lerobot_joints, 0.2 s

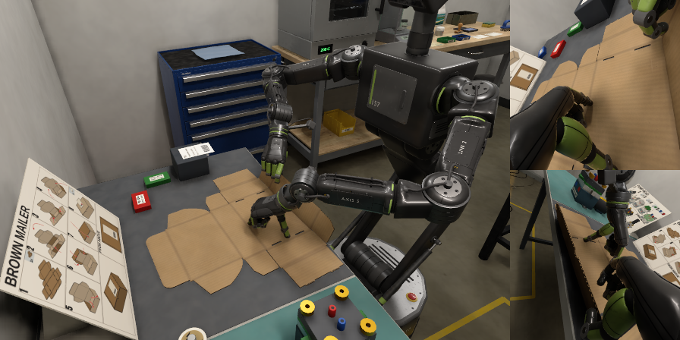R joints 64 52 -81 119 53 -43 24, 443 -80 48, 12 14 -98, 63 76 18, 24, tips 16 20 106, 17 74 107, 6 43 74, -10 40 66, -21 39 59. L joints 68 30 -77 79 76 -50 -10, 566 59 13, 2 0 -100, -57 82 -1, 71, tips 15 13 123, 15 -103 124, 6 -43 74, -10 -40 66, -21 -39 60. Torso joints 422. Base. Camera 912 670 687, -38 -74 -56, -88 47 -3
{"right_j1.pos": 63.9, "right_j2.pos": 51.7, "right_j3.pos": -80.7, "right_j4.pos": 119.1, "right_j5.pos": 52.5, "right_j6.pos": -42.8, "right_j7.pos": 24.4, "right_grip.pos": 25, "right_thumb_x.pos": 16.3, "right_thumb_y.pos": 19.8, "right_thumb_z.pos": 106.1, "right_index_x.pos": 16.6, "right_index_y.pos": 74.1, "right_index_z.pos": 107.5, "right_middle_x.pos": 6.1, "right_middle_y.pos": 43.5, "right_middle_z.pos": 74.2, "right_ring_x.pos": -9.9, "right_ring_y.pos": 39.9, "right_ring_z.pos": 66.4, "right_little_x.pos": -21.3, "right_little_y.pos": 39.2, "right_little_z.pos": 59.4, "left_j1.pos": 67.6, "left_j2.pos": 29.6, "left_j3.pos": -77.2, "left_j4.pos": 79.2, "left_j5.pos": 76.2, "left_j6.pos": -50.2, "left_j7.pos": -10.0, "left_grip.pos": 74, "left_thumb_x.pos": 15.4, "left_thumb_y.pos": 13.0, "left_thumb_z.pos": 122.6, "left_index_x.pos": 15.2, "left_index_y.pos": -103.2, "left_index_z.pos": 124.4, "left_middle_x.pos": 5.9, "left_middle_y.pos": -43.2, "left_middle_z.pos": 74.0, "left_ring_x.pos": -10.0, "left_ring_y.pos": -40.4, "left_ring_z.pos": 65.7, "left_little_x.pos": -21.3, "left_little_y.pos": -39.3, "left_little_z.pos": 59.6, "t1.pos": 421.5, "forward.pos": 0.0, "left.pos": 0.0, "turn_left.pos": 0.0}

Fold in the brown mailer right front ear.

{"right_j1.pos": 64.0, "right_j2.pos": 51.5, "right_j3.pos": -80.8, "right_j4.pos": 118.8, "right_j5.pos": 53.0, "right_j6.pos": -42.9, "right_j7.pos": 24.2, "right_grip.pos": 26, "right_thumb_x.pos": 16.4, "right_thumb_y.pos": 19.8, "right_thumb_z.pos": 106.2, "right_index_x.pos": 16.5, "right_index_y.pos": 73.4, "right_index_z.pos": 107.2, "right_middle_x.pos": 6.1, "right_middle_y.pos": 43.4, "right_middle_z.pos": 74.2, "right_ring_x.pos": -10.0, "right_ring_y.pos": 39.9, "right_ring_z.pos": 66.5, "right_little_x.pos": -20.6, "right_little_y.pos": 39.3, "right_little_z.pos": 59.5, "left_j1.pos": 66.6, "left_j2.pos": 29.5, "left_j3.pos": -77.6, "left_j4.pos": 78.4, "left_j5.pos": 76.5, "left_j6.pos": -49.6, "left_j7.pos": -11.3, "left_grip.pos": 59, "left_thumb_x.pos": 13.3, "left_thumb_y.pos": -3.0, "left_thumb_z.pos": 126.6, "left_index_x.pos": 16.2, "left_index_y.pos": -91.9, "left_index_z.pos": 127.4, "left_middle_x.pos": 5.9, "left_middle_y.pos": -43.2, "left_middle_z.pos": 73.9, "left_ring_x.pos": -10.1, "left_ring_y.pos": -40.4, "left_ring_z.pos": 65.7, "left_little_x.pos": -21.0, "left_little_y.pos": -39.4, "left_little_z.pos": 59.6, "t1.pos": 421.2, "forward.pos": -0.1, "left.pos": -0.1, "turn_left.pos": 0.0}
